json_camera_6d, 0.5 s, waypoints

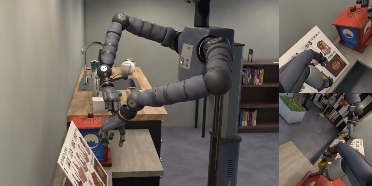R -114 105 1669, 1 99 17, 38 15 -91, 20, tips 15 29 124, 24 64 125, 7 65 125, -10 42 56, -22 41 51. L -105 200 1439, 2 93 36, 97 7 -25, 44, tips 15 -17 124, 23 -76 126, 6 -77 126, -10 -40 66, -22 -39 59. Base. Camera 735, 1 -97 -23
{"right": {"position": [-0.114, 0.105, 1.669], "rotation": [0.924, -0.074, 0.374, 0.381, 0.150, -0.912], "gripper": 0.020, "thumb": [0.015, 0.029, 0.124], "index": [0.024, 0.064, 0.125], "middle": [0.007, 0.065, 0.125], "ring": [-0.010, 0.042, 0.056], "little": [-0.022, 0.041, 0.051]}, "left": {"position": [-0.105, 0.200, 1.439], "rotation": [0.259, -0.353, 0.899, 0.966, 0.075, -0.249], "gripper": 0.044, "thumb": [0.015, -0.017, 0.124], "index": [0.023, -0.076, 0.126], "middle": [0.006, -0.077, 0.126], "ring": [-0.010, -0.040, 0.066], "little": [-0.022, -0.039, 0.059]}, "base": [0.000, 0.000, 0.000]}

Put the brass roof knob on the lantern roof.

{"right": {"position": [-0.206, 0.050, 1.689], "rotation": [0.747, -0.140, 0.650, 0.665, 0.120, -0.738], "gripper": 0.006, "thumb": [0.017, 0.046, 0.118], "index": [0.023, 0.056, 0.123], "middle": [0.006, 0.055, 0.122], "ring": [-0.010, 0.042, 0.056], "little": [-0.021, 0.040, 0.052]}, "left": {"position": [-0.105, 0.200, 1.439], "rotation": [0.259, -0.354, 0.898, 0.966, 0.074, -0.249], "gripper": 0.044, "thumb": [0.015, -0.017, 0.124], "index": [0.023, -0.076, 0.126], "middle": [0.006, -0.076, 0.126], "ring": [-0.010, -0.041, 0.065], "little": [-0.021, -0.039, 0.060]}, "base": [0.000, 0.000, 0.000]}
